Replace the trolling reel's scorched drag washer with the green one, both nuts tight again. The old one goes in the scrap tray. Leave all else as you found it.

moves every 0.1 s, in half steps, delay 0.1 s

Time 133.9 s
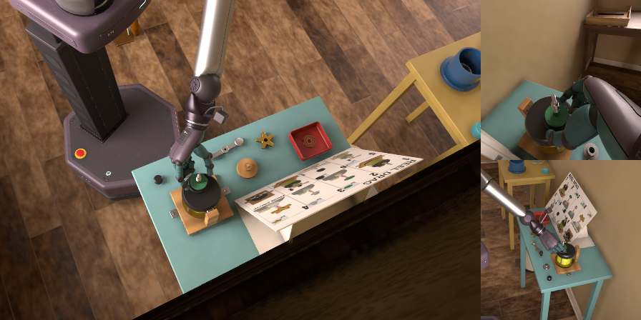C568 R501734329537576447419499441035t516512624i515581625m506544574r490540566l479539559e513650448

R495390504t500506500i500494500
R486392525t500503500i500498500
R476412548500502500500t500508500i501492500m500500499r500500499l500500499
R469470568500504500500t499504500i500495500m500500501r499500500l501500500
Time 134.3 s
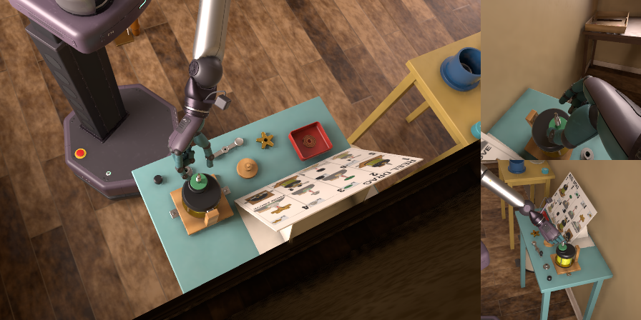C568 R500718332537576447419499441030t516516624i515578625m506544574r490540566l479539559e508638454

R469528575500506500500m500500501r499500500
R473582567502506499500t499503500i499496500m500500501r500500501l500500501
R478610552502506499500t500503500
R482626537502506499500t501500500i500499500
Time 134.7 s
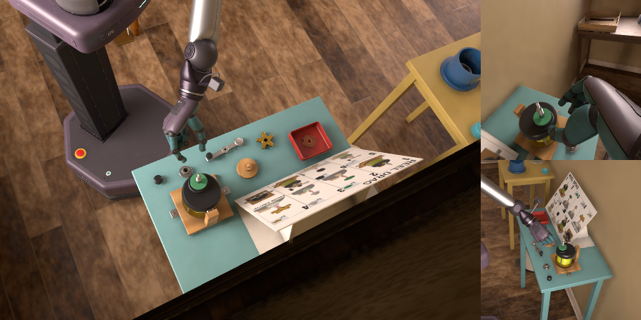C568 R496726343536576446417499444022t515521624i515572625m506543575r490540566l478539560e506645464

R486632529502506499500t501507499i501492499m500500498r500500498l500500499
R487632522502506499500t500502500i500499500m500500499r500500499l501500500
R490628517502506499500t500505499i500494499l501500499
R492618512t499499501i499503501m500500501r500500501l500500501
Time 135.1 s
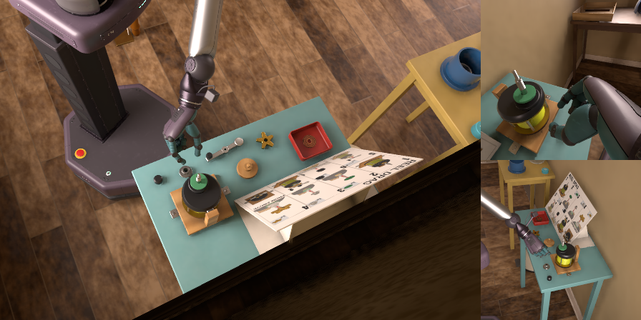C568 R495747347534577445416499446016t515524624i515568625m506543573r490540565l479539559e507663466

R494600507502504499500i500502500
R495568504
Rt500499500i500501500
Rl501500500
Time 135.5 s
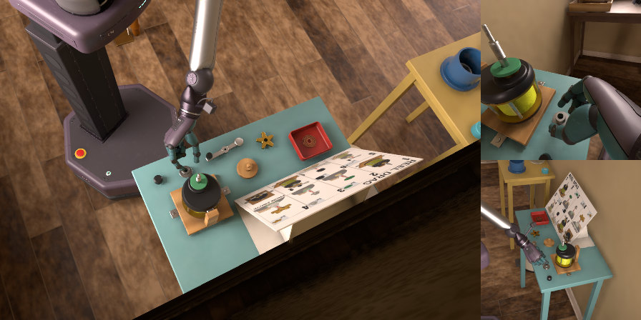C568 R494760348533577445415500448018t515523625i515570625m506543574r490540566l478539560e506676467

hold
R497500499
hold
R497500497
R489506494
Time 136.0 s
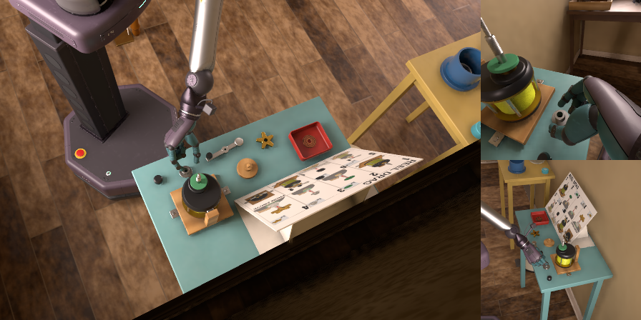C568 R494760348533577445415500448019t515523624i515571626m506543574r490540566l479539560e506676466

R483514490
R483522490
R486530491
R491532495
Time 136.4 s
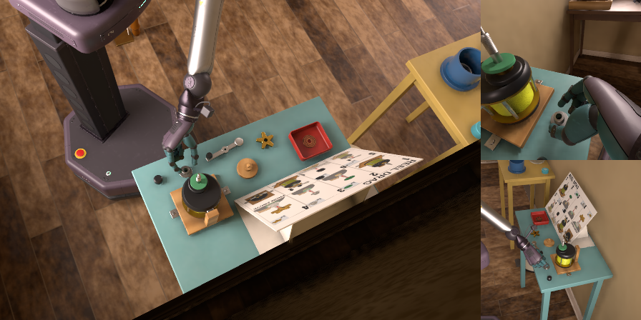C568 R492763346533577445415500448019t515523624i515571626m506543574r490540566l479539560e507677464

R494532496
R496522500
hold
hold
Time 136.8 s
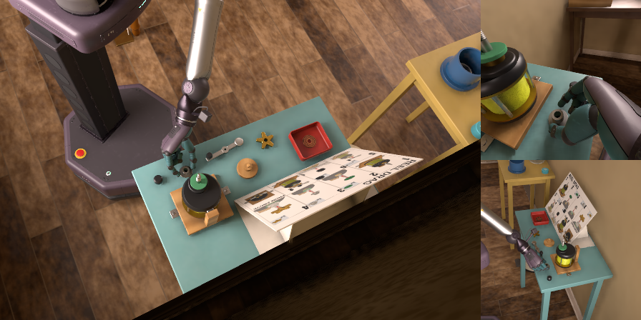C568 R492767346533577445415500448019t515523624i515571626m506543574r490540566l479539560e506681463

Rt500506500i500494500
R497500499t500503500i500496500
Rt501509498i501491498m500500499r500500498l500500499
Rt500505500i500494500m500501500r500500499
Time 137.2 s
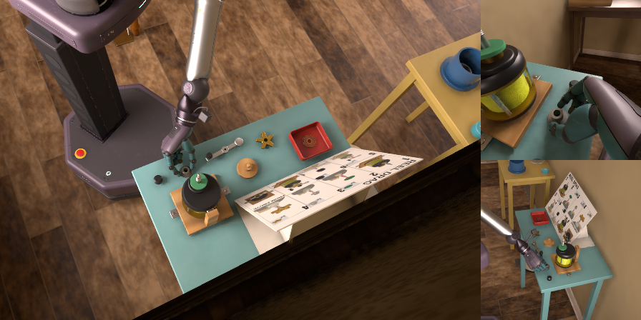C568 R492768346533577445415500448013t515526624i515567626m506543574r490540566l479539560e506681463

Rt500503500r500501500
Ri500499500r500500501
Rt501509497i501491496m500500498r500500498l500500499
Rt502517494i503484493m500500497r500500497l501500497
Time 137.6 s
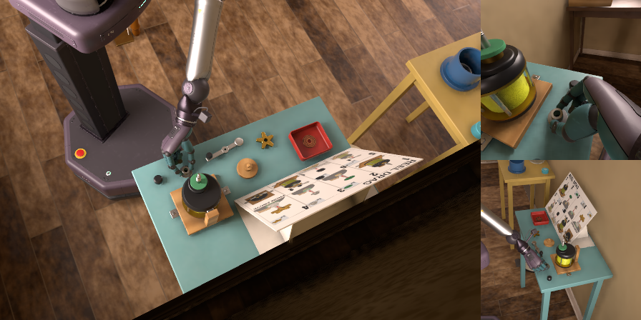C568 R492768346533577445415500448010t515529624i515563626m506544574r490540566l479539559e506681463

Rt502518494i503482493
Rm500500497r500500497
Rm500500497r500500497l501500498
Rm500500497l500500498
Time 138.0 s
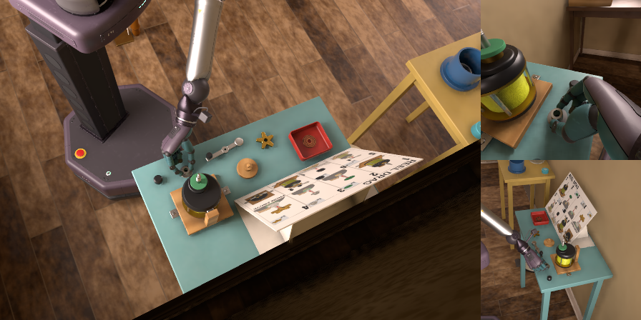C568 R492768346533577445415500448009t516530624i516563625m506544570r490540562l479539556e506681463

Rm500500497r500500497l500500498
Rm500500497l500500498
Rm500500497r500501497l500501498
R497496499
R497476499m500500497l500501499
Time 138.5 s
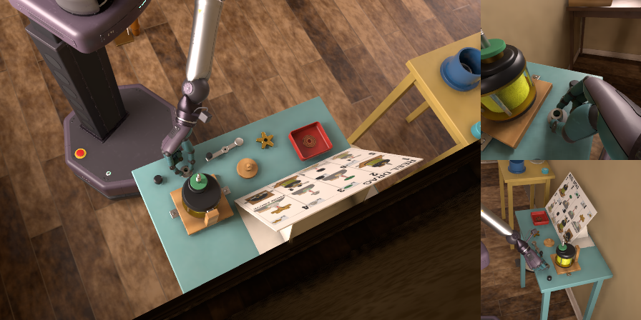C568 R492768346533577445415500448009t516530624i516563625m507544566r490541558l479540553e506681463

R497450499r499501499l500501499
R499416496499498498500
R500388494499496498500
R502368488m500501499r500501499l500501499
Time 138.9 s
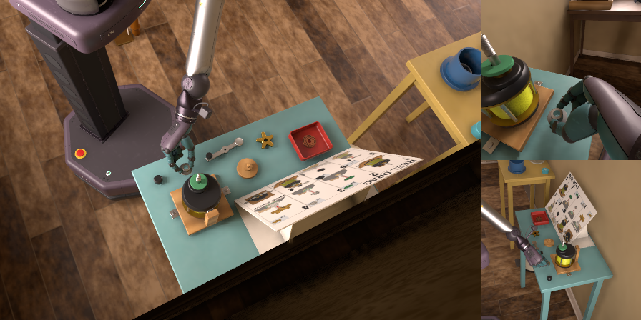C568 R492757346534577446415500447009t516530624i516563625m507544563r490541557l478541552e509670462

R504358483500494500500
R505354479500494500500
R508352476500494500500
R511354468500494500500
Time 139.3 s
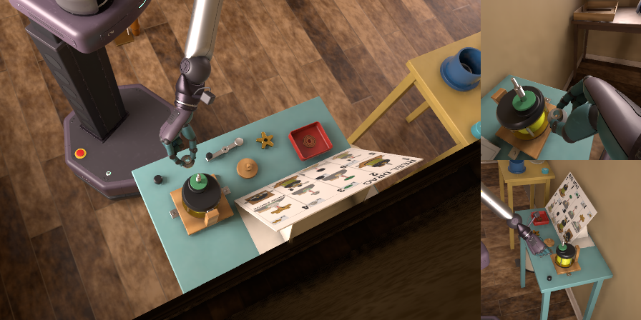C568 R493734343536577447417500444010t516530624i516563625m507545563r490542556l478542551e509647459

R516362459
R526390440498496501500
R533426427497496499500
R533476431497496499500
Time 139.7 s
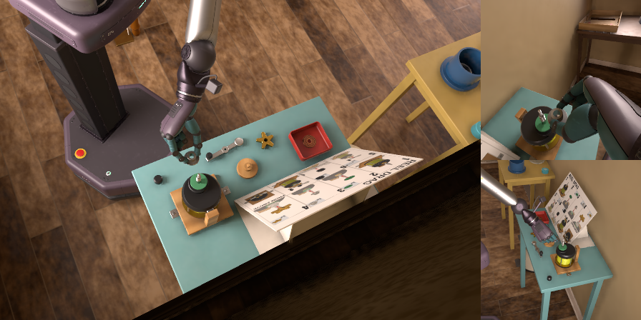C568 R498716335537577448418500442010t516530624i516563625m507545563r490542556l478542551e506634456

R524514447499496498500
R512524471
R504518488
hold
